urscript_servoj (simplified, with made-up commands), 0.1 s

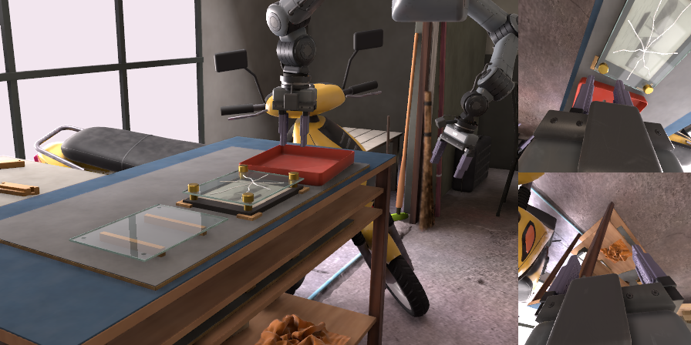R joints -55 26 -61 108 60 -26 142, -67 -121 832, 30 0 -95, -73 65 -23, 94. L joints 38 94 -72 129 -59 -19 -143, 248 426 995, 2 0 -100, 99 12 2, 37. Torso joints 579. Base. Camera -167 1670 1260, 36 -90 -25, -93 -37 0
right: servoj([-0.9678, 0.4616, -1.0726, 1.8915, 1.0387, -0.4467, 2.4716])
right: rq_move(0)
left: servoj([0.6593, 1.6334, -1.2604, 2.2493, -1.0376, -0.3321, -2.4894])
left: rq_move(155)
set_torso([0.579])
set_base([0.000, 0.000, 0.0000])

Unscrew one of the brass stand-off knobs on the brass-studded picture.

left: servoj([0.6577, 1.6325, -1.2562, 2.2407, -1.0513, -0.3178, -2.5488])
set_base([0.000, 0.000, 0.0001])
